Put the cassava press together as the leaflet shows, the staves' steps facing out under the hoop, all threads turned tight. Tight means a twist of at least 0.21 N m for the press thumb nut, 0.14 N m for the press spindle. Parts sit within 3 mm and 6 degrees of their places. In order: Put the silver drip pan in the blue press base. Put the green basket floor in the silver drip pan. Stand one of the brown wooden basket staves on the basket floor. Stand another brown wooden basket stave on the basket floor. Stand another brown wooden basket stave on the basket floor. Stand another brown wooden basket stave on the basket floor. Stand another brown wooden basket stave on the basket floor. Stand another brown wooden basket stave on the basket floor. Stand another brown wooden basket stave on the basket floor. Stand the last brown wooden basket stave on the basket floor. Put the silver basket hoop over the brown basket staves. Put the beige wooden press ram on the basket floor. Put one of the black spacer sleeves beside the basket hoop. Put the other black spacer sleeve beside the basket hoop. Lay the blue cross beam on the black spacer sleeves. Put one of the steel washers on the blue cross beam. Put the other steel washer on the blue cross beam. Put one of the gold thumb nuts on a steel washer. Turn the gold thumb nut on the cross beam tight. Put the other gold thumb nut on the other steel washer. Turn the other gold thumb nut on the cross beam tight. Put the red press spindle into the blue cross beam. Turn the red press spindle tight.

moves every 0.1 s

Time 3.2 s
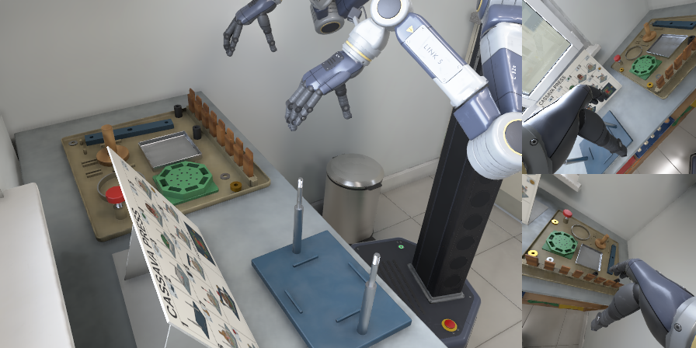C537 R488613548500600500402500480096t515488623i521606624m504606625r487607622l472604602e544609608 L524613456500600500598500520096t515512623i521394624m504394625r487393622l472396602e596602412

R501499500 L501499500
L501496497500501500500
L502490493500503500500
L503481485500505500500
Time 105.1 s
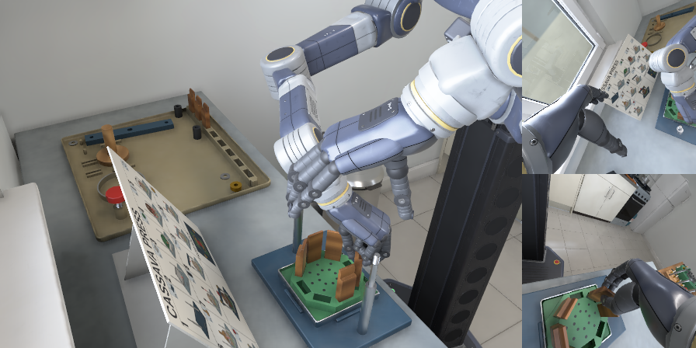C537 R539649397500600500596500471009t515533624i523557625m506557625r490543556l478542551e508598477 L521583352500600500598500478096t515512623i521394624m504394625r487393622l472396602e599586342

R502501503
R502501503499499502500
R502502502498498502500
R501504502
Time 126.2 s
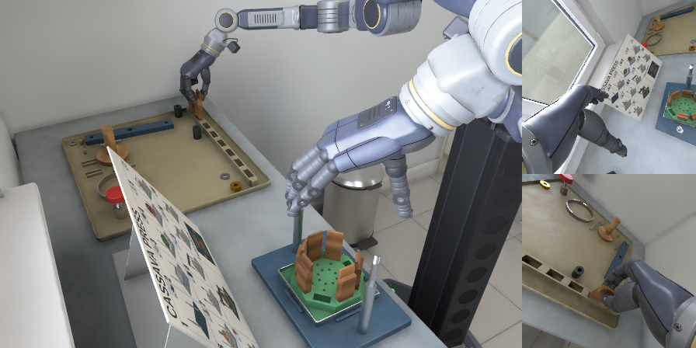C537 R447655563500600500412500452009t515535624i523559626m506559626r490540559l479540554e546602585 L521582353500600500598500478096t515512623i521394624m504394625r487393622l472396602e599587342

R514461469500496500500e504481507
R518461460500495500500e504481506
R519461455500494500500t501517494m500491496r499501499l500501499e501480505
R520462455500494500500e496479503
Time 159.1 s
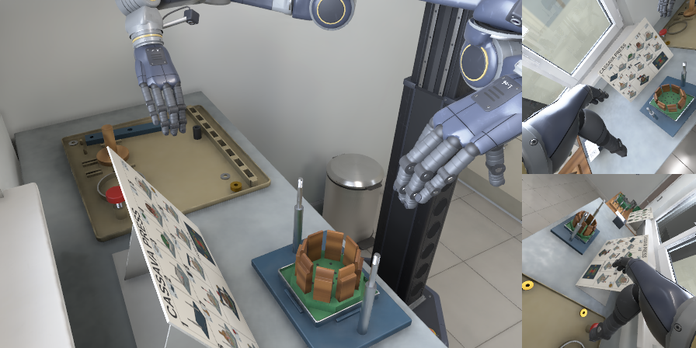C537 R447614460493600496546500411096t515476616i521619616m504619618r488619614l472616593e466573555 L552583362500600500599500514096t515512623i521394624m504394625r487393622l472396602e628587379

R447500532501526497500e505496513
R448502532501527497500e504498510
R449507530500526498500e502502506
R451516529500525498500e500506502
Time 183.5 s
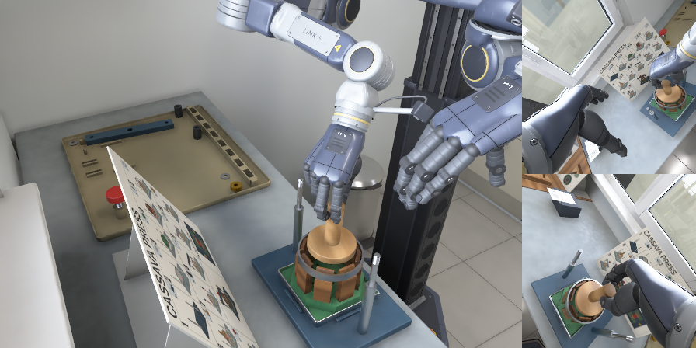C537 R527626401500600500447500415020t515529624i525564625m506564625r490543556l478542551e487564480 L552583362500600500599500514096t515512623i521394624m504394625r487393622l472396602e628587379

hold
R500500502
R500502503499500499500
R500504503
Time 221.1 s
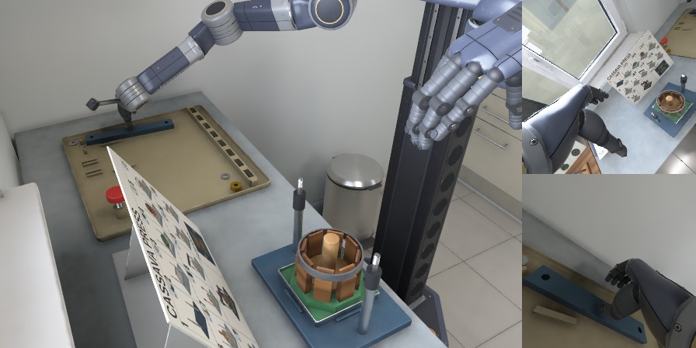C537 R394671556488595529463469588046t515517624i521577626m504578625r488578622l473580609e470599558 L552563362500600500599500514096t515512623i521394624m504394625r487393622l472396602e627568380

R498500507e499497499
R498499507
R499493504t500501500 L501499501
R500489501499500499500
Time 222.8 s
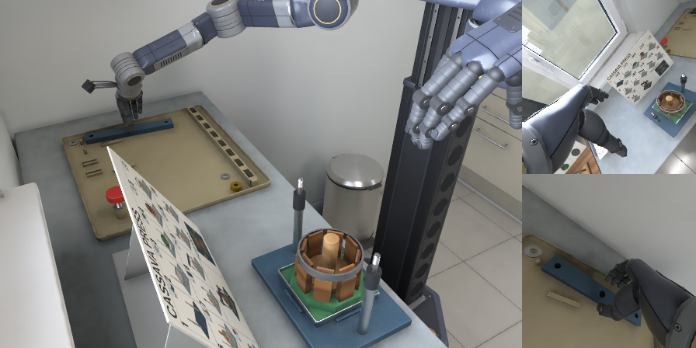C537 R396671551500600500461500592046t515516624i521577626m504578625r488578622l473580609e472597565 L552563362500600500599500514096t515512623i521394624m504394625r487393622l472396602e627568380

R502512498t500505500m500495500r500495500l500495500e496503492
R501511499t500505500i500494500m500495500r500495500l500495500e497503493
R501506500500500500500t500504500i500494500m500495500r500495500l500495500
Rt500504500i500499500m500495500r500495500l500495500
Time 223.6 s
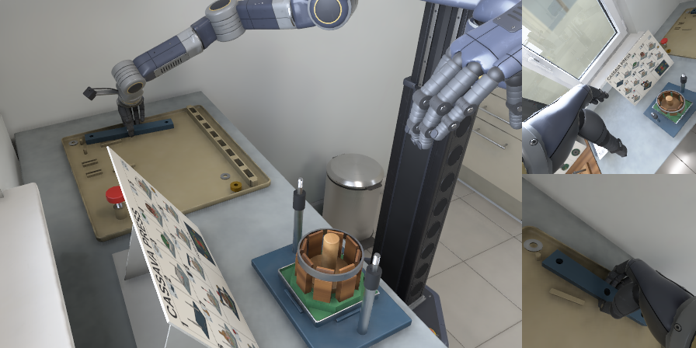C537 R396675550500600500462501593032t515523624i521570625m504570625r487570622l472566609e471598563 L552563362500600500599500514096t515512623i521394624m504394625r487393622l472396602e627568380

Rt501520495
Ri499489497
R501498500
R501491500m500495499
R502481499500498500500
R508469492500492500500
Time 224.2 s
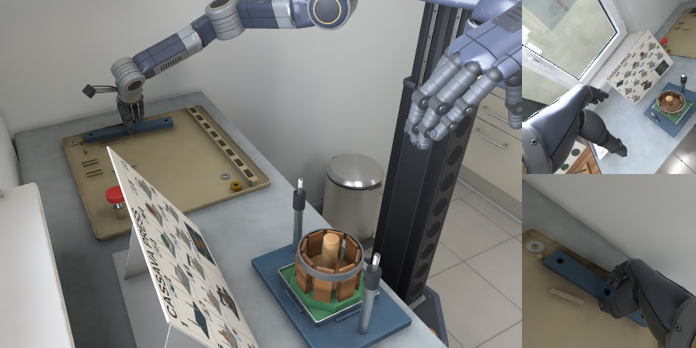C537 R396672550501600500461501592031t515524624i521570625m504570625r487570622l472566609e472597565 L552563362500600500599500514096t515512623i521394624m504394625r487393622l472396602e627568380

R517460483500484500500
R524454476500477500500e511474527
R527453471500473500500e511471524
R529454468500472500500e511472520
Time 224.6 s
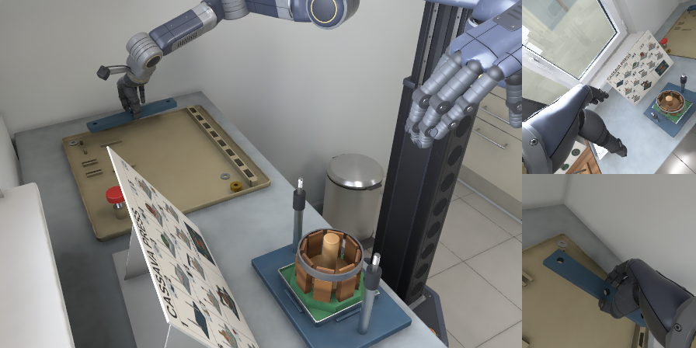C537 R405654540500600500434500575031t516524624i521570625m504570625r487570622l472566609e476586576 L552562362500600500599500514096t515512623i521394624m504394625r487393622l472396602e627567380

R529454468499472500500e512473519
R528453468499471500500e513474516
R528454468499471500500e511476511
R530456466499472499500e509479508
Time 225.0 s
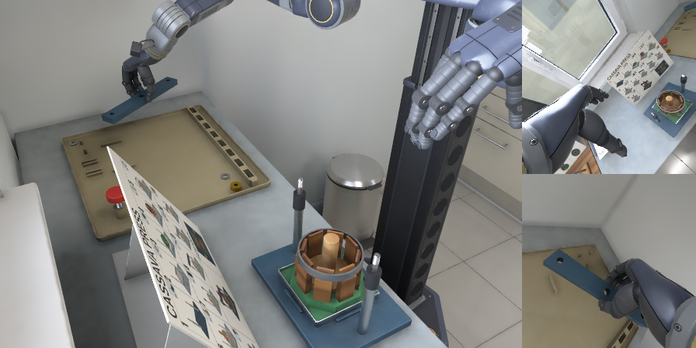C537 R418634526500600500408500540031t516524624i521570625m504570625r487570622l472566609e482575584 L552563362500600500599500514096t515512623i521394624m504394625r487393622l472396602e627568380

R531459465500473499500e507480505
R533464461500475500500e502482499
R536471458499478500500e497487494
R538479456499482500500e490490486
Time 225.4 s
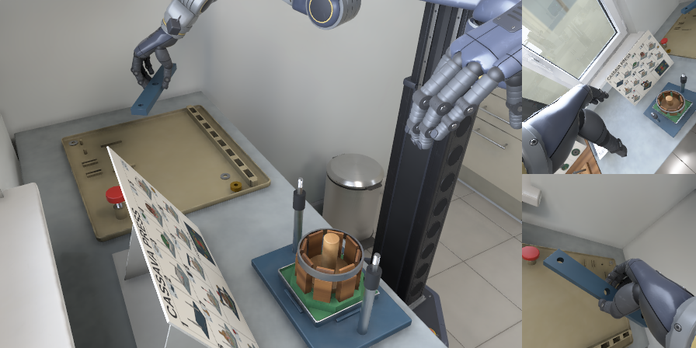C537 R432619509500600500400500504031t516524624i521570625m504570625r487570622l472566609e484567584 L552563362500600500599500514096t515512623i521394624m504394625r487393622l472396602e627568380

R540486455499485500500e485492480
R541492454499488499500e479499473
R541497454500490499500e473510465
R540499454500491500500e473507458
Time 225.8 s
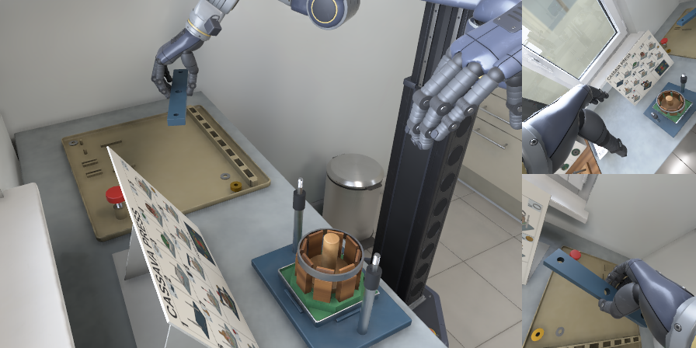C537 R450616489500600500401500484031t516524624i521570625m504570625r487570622l472566609e475567572 L552563362500600500599500514096t515512623i521394624m504394625r487393622l472396602e627568380

R540498454499491500500e476503453
R541498454500491500500e478501447
R541498455500491500500e482499444
R541498455500491500500e487496443
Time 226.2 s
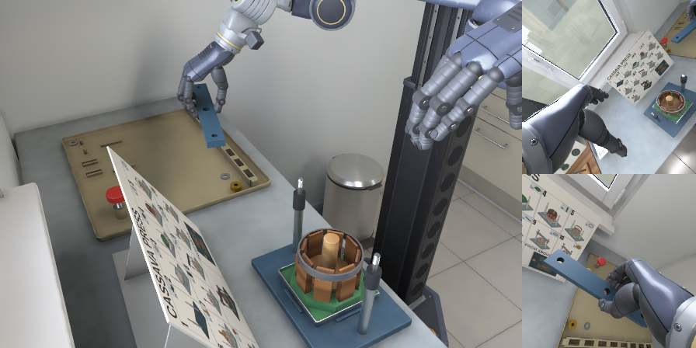C537 R468616468500600500404500471031t516524624i521570625m504570625r487570622l472566609e465568550 L552563362500600500599500514096t515512623i521394624m504394625r487393622l472396602e627568380

R540498455499491499500e493496442
R540498455499492499500e498496441
R540498455500492500500e503496440
R541498455500493500500e509498439
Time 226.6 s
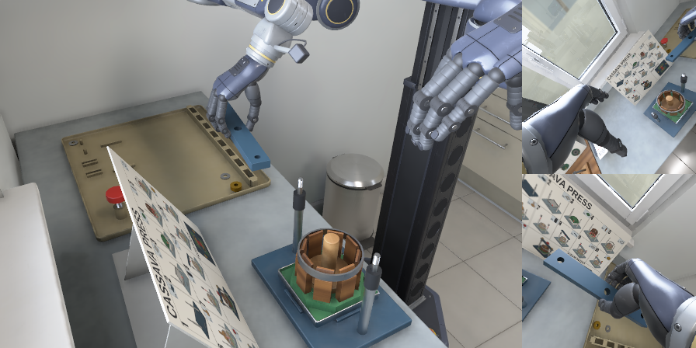C537 R486616448500600500409500459031t516524624i521570625m504570625r487570622l472566609e465566523 L552563361500600500599500514096t515512623i521394624m504394625r487393622l472396602e627568380

R541498455499494500500t499519495r501497499e514499441
R541498455499496500500e519499443
R540499456499497500500e525499445
R540498456e529501448
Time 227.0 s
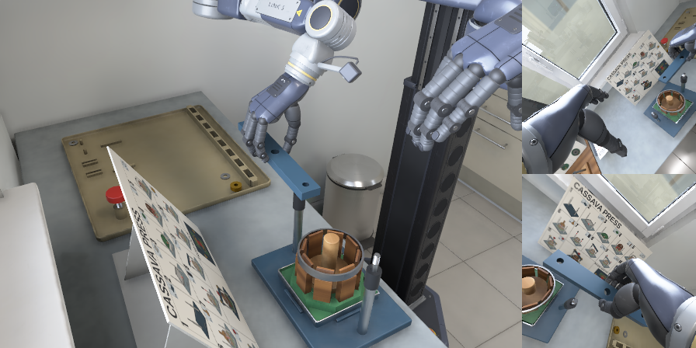C537 R504616427500600500412500453031t515524624i521570625m504570625r488570621l472566609e473565497 L552563361500600500599500514096t515512623i521394624m504394625r487393622l472396602e627568380

R540497456e534502450
R539498457e537501455
R537499460e538502461
R531500467e534502470
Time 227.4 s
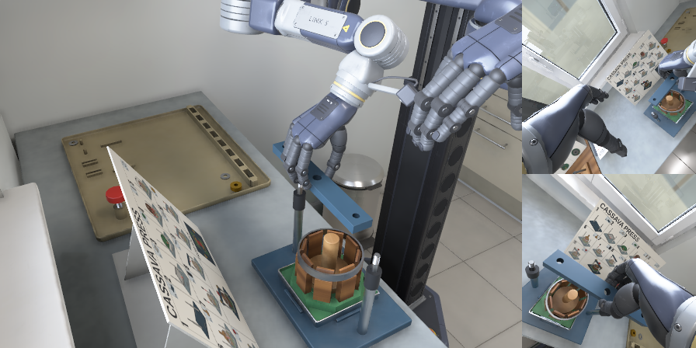C537 R519616410500600500412500453031t515524624i521570625m504570625r488570621l472566609e490566477 L552563361500600500599500514096t515512623i521394624m504394625r487393622l472396602e627567380

R522503477
R511508488
R504512497
R500508501
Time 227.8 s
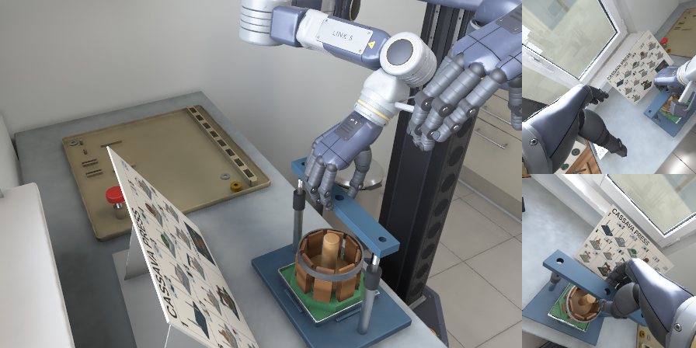C537 R528620400500600500412500452031t515524624i521570625m504570625r488570621l472566609e497568471 L552563361500600500599500514096t515512623i521394624m504394625r487393622l472396602e627567380

hold
hold
hold
hold
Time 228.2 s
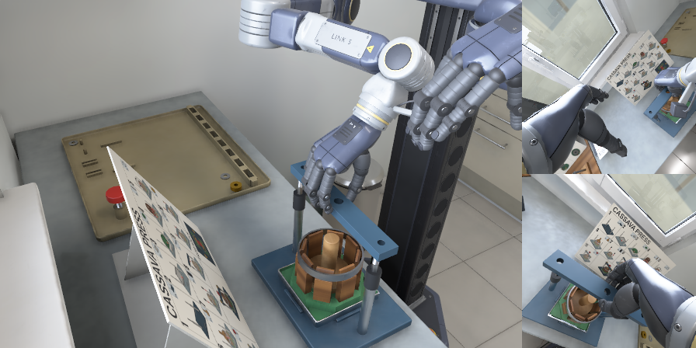C537 R527621400501600499412500452031t515524624i521570625m504570625r488570621l472566609e497569471 L552563361500600500599500514096t515512623i521394624m504394625r487393622l472396602e627568380

hold
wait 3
R500498503t501519495i501489498r500497499
hold
hold
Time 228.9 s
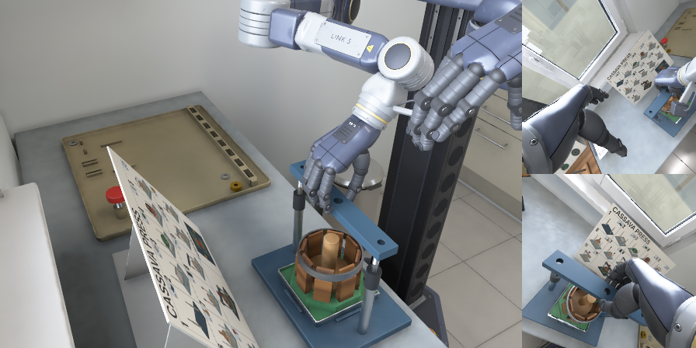C537 R527621400500600499412500452031t515524624i521570625m504570625r488570621l472566609e497569471 L552563361500600500599500514096t515512623i521394624m504394625r487393622l472396602e627568380

hold
R500500503501499500500
R499502503
R498503503500499500500
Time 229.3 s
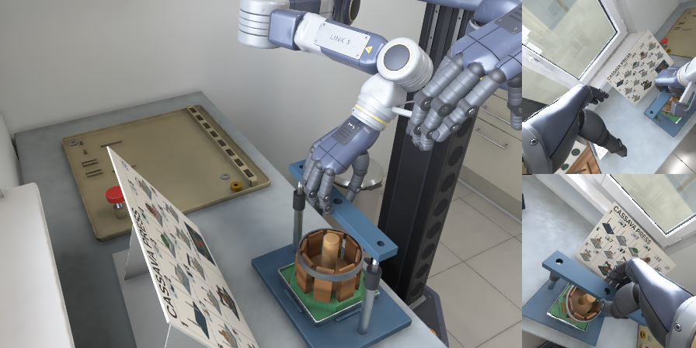C537 R527622401501600500412501452031t515524624i522570626m504570625r488570621l472566609e496569471 L552563361500600500599500514096t515512623i521394624m504394625r487393622l472396602e627568380

R499503502500499500500
R499503502
R499502502
R500501501
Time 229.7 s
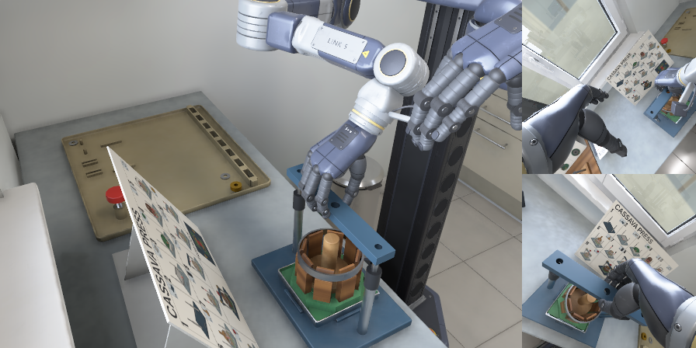C537 R526624401501600501413501451031t515524624i522570626m504570625r488570621l472566609e496570472 L552563361500600500599500514096t515512623i521394624m504394625r487393622l472396602e627568380

R501501501
R502500501
R502499502
R501499503
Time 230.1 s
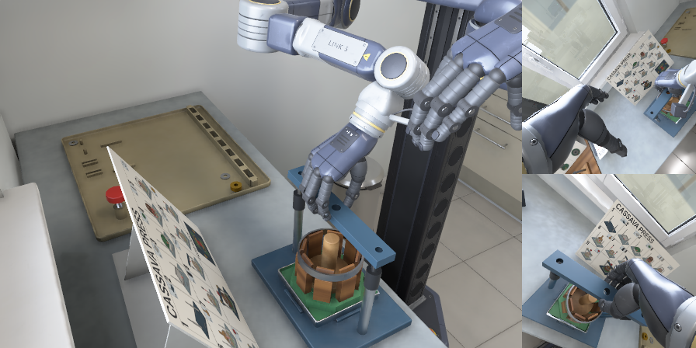C537 R527625401501600501413501451031t515524624i522570626m504570625r488570621l472566609e496571471 L552563361500600500599500514096t515512623i521394624m504394625r487393622l472396602e627568380

R500500504
R500500504
R500500503
R500503502
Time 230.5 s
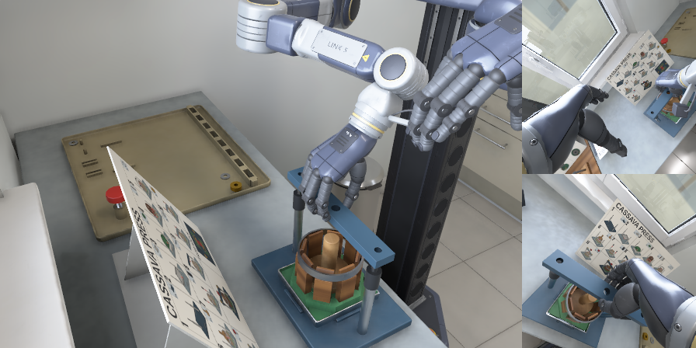C537 R526626401501600500413501451031t516524624i522570626m504570625r488570621l472566609e495571472 L552563361500600500599500514096t515512623i521394624m504394625r487393622l472396602e627568380

R500505501
R500503501
R500500502
hold
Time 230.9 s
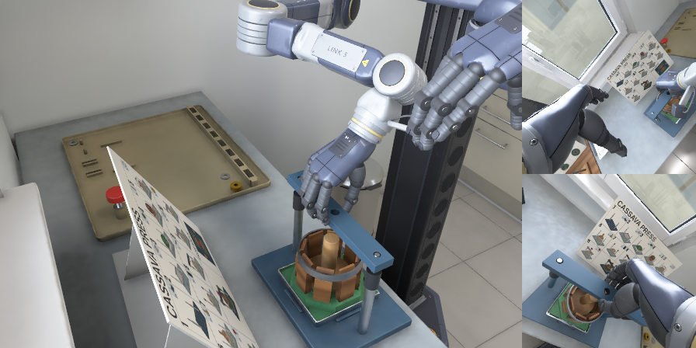C537 R526628401501600500413501451031t516524624i522570626m504570625r488570621l472566609e495573471 L552563361500600500599500514096t515512623i521394624m504394625r487393622l472396602e627568380

hold
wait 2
R500498501499500500500
hold
R500499501e500499500
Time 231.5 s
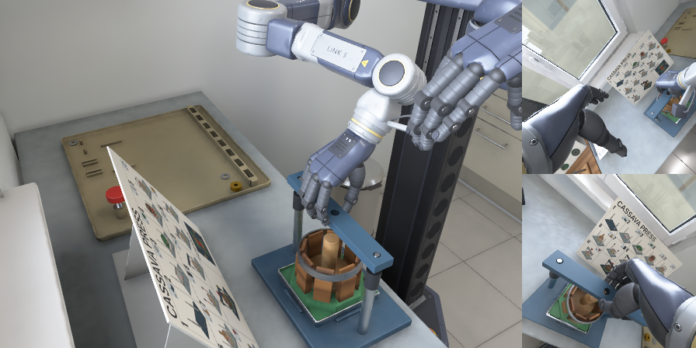C537 R526628401501600500413500451031t516524624i522570626m504570625r488570621l472566609e495573471 L552563361500600500599500514096t515512623i521394624m504394625r487393622l472396602e627568380

R500500502e500499500
R501501502e501498500
R501502502
R500502501
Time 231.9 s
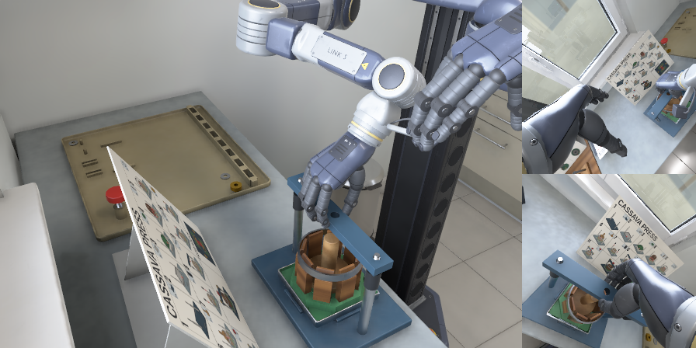C537 R526629401501600500413500451031t516524624i522570626m504570625r488570621l472566609e495572471 L552563361500600500599500514096t515512623i521394624m504394625r487393622l472396602e627568380

R500503501
R500504502
R501504502
R500504502
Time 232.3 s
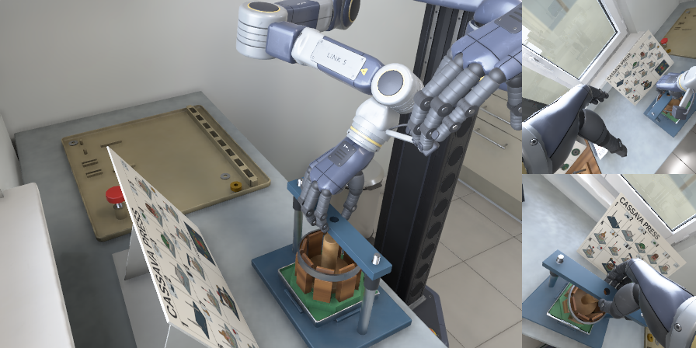C537 R526632401501600500413500451031t516524624i522570626m504570625r488570621l472566609e495574471 L552563361500600500599500514096t515512623i521394624m504394625r487393622l472396602e627568380

hold
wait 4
R501500501t500510498i499494499m500498500r500499500
R501501501t500501500i500499500m500499500r500499500
Rt500498500i500502500m500502500r500502500l500502500
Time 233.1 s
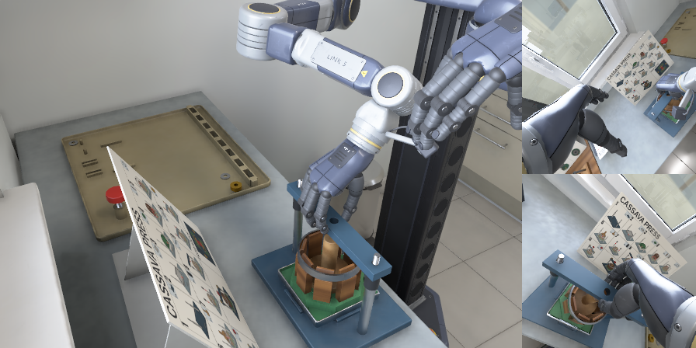C537 R526632401500600500413500451033t515522625i522570626m504570625r488570621l472566609e496574471 L552563362500600500599500514096t515512623i521394624m504394625r487393622l472396602e627568380

Rt500498500i501503500m500503500r500503500l500503500
Rt500497500i500504500m500504500r500504500l500505500
R500499502t500495500i500506500m500505500r500505500l500510500
R500494502t500496500i499504500m500503500l500510500
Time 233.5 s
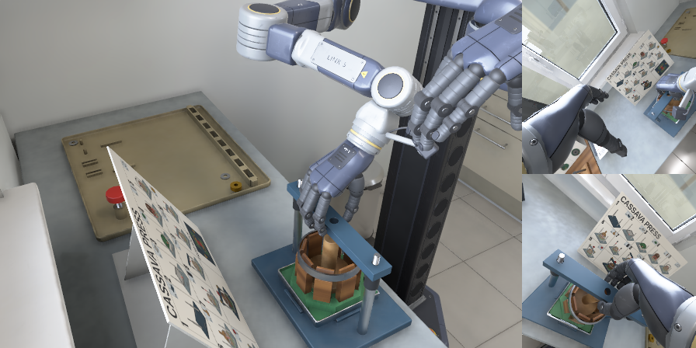C537 R526632401501600500413500451043t515518625i522576626m504576625r488575621l472575609e496575471 L552563361500600500599500514096t515512623i521394624m504394625r487393622l472396602e627568380

R500490502
R500488502
R500488502i500499500
hold
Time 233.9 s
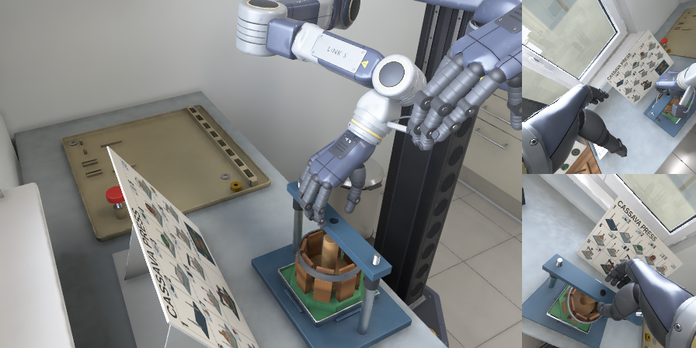C537 R526628401501600500413500451044t515517624i521577626m504576625r488576621l472579609e495573471 L552563361500600500599500514096t515512623i521394624m504394625r487393622l472396602e627568380

R500497501
R500499501
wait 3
Ri500502500m500499500
Rt499493501i498509501m500490495r500495498l500498500
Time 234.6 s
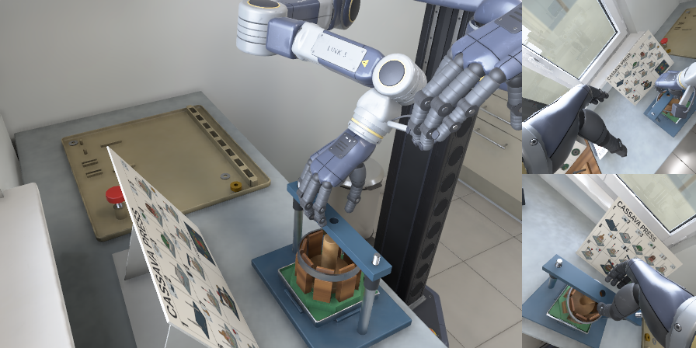C537 R526628401501600500413500451044t515517624i521576626m504576625r488576621l472579609e495573471 L552563361500600500599500514096t515512623i521394624m504394625r487393622l472396602e627568380

Rt499483501i496519500m501477480r500478488l503484497
Rt500476499i495523498m502471462r501467468l506465482
Rt501478497i496519497m502480459r502472453l507463460
Rm501492475r502486463l504479457
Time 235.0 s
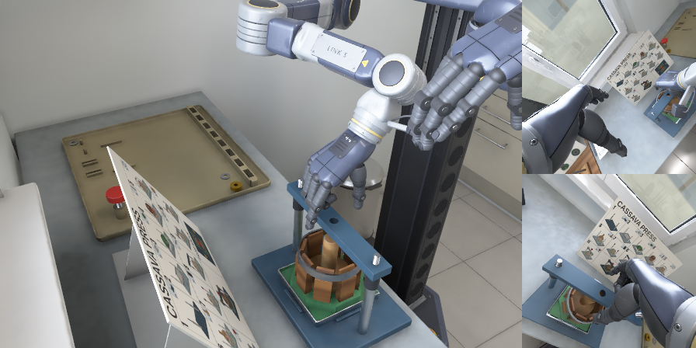C537 R526628401501600500413500451065t515494624i516601625m506545588r489542588l478543589e495573471 L552563361500600500599500514096t515512623i521394624m504394625r487393622l472396602e627568380

Rt500494499i499504499m501497490r501497482l501495474
Rm500499495l499502491
Rm500500496r500500498l500501497
Rr500500498l500501497
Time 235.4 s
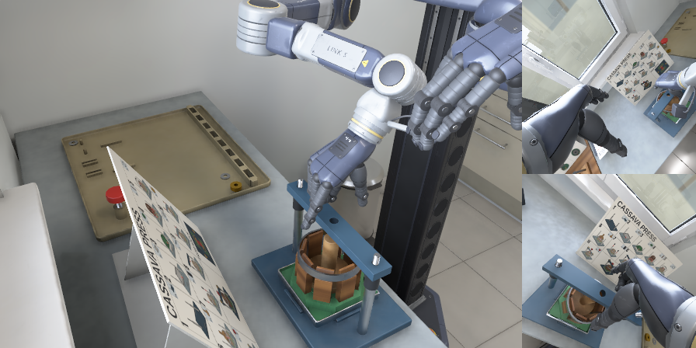C537 R526628401501600500413500451072t515488623i515606624m506543575r490539570l478539562e495573471 L552563361500600500599500514096t515512623i521394624m504394625r487393622l472396602e627568380

R498499505500498500500t500513502i500492502r500501496
R495499512500496500500t500516501i500489502
R488499522500493500500t500514499i500488501e477494519
R481499534500488500500t500509493i500489494
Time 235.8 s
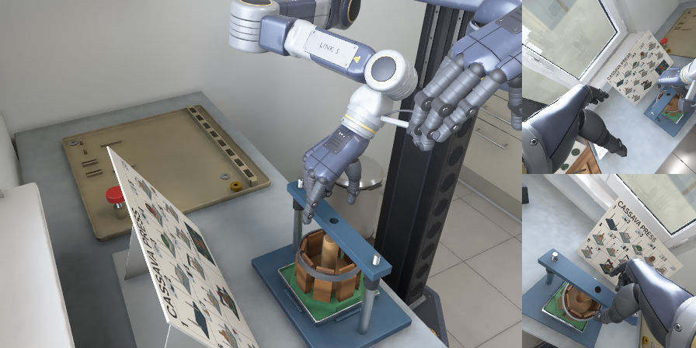C537 R524628405501600500416500445051t515503624i515594626m506544575r490540566l479539560e490571476 L552563361500600500599500514096t515512623i521394624m504394625r487393622l472396602e627568380

R476499543500484500500t501511486i500490490
R472500549500482500500t501510485i501488483e457496555
R471500552500481500500t501511488i501489487e460497564
R471499553500481500500t500505495i501490493e465499573
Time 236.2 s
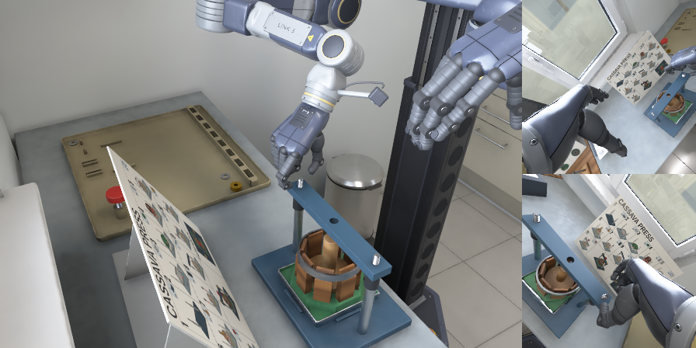C537 R511628426500600499434500425029t516516608i516577609m506544575r490540566l479539560e471570499 L552563361500600500599500514096t515512623i521394624m504394625r487393622l472396602e627568380

R471499553500481500500t500504498i500497498e473500581
R470500553500480500500t500501500e483502589
R470502553500480500500t500504499i500497499m500500499r500500499l500500499e495507592
R470505553500481500500t500502500i500498500r500500501e507509594
